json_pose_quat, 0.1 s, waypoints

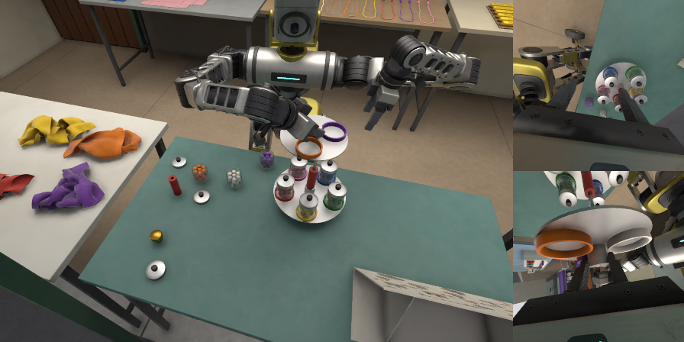R 397 93 351, -51 57 -65, -74 -67 0, 33. L 239 257 281, -1 -17 -98, 100 -2 0, 76. Base. Camera 967 53 832, -64 -13 -76, -18 98 -2
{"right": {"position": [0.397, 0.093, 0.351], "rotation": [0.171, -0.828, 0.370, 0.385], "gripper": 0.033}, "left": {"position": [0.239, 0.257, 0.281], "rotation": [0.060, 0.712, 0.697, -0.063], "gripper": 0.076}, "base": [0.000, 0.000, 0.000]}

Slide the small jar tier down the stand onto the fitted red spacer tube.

{"right": {"position": [0.372, 0.112, 0.344], "rotation": [0.158, -0.839, 0.340, 0.394], "gripper": 0.025}, "left": {"position": [0.240, 0.257, 0.281], "rotation": [0.057, 0.712, 0.698, -0.060]}}
